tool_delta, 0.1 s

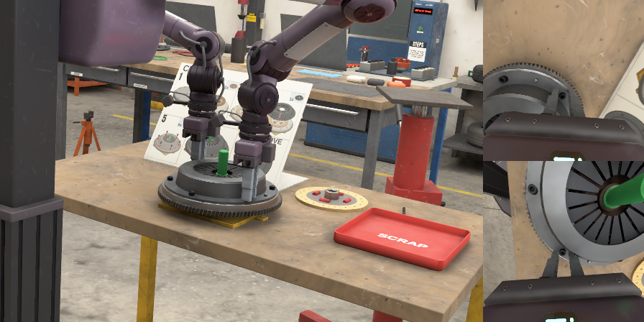R 54 426 1415, 0 100 0, 33 0 94, 20. L -68 426 1622, 0 100 0, 32 0 95, 20. Base. Camera 1296, 2 24 97, 100 -9 0

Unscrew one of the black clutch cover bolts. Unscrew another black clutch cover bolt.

R500499500500500526501 L500502500500500527500 B500500500
